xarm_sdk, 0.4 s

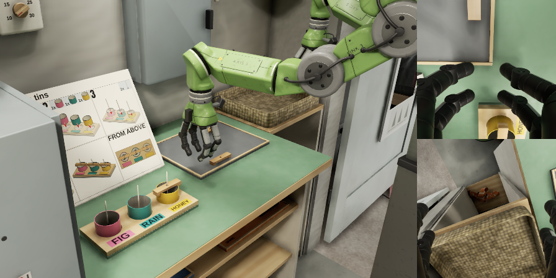R 426 -151 209, 0 0 -100, 20 98 0, 126, tips 18 -74 147, 18 74 147, -18 74 147, -18 -74 147. L 379 336 85, -1 1 -100, -99 -16 0, 28, tips 18 22 146, 18 -22 147, -18 -22 147, -18 22 146. Base. Camera -443 909 624, 72 -53 -45, -59 -81 1
right.set_servo_cartesian([425.7, -150.9, 208.8, -179.9, 0.1, 168.6])
right.set_gripper_position(850)
right.move_thumb(18.4, -73.8, 146.7)
right.move_index(18.4, 73.7, 146.7)
right.move_middle(-18.4, 73.7, 146.7)
right.move_ring(-18.4, -73.7, 146.7)
left.set_servo_cartesian([378.6, 335.6, 85.2, 179.8, 0.9, -80.6])
left.set_gripper_position(188)
left.move_thumb(18.3, 22.0, 146.3)
left.move_index(18.4, -21.9, 146.8)
left.move_middle(-18.4, -22.0, 146.8)
left.move_ring(-18.4, 21.7, 146.4)
base.move(0.0, 0.0, 0.0)

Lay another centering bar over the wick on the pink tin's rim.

right.set_servo_cartesian([425.8, -151.0, 208.6, -179.9, 0.1, 168.6])
left.set_servo_cartesian([409.3, 257.2, 66.0, 180.0, -0.1, -80.1])
left.set_gripper_position(187)
left.move_thumb(18.3, 21.8, 146.3)
left.move_middle(-18.4, -22.1, 146.7)
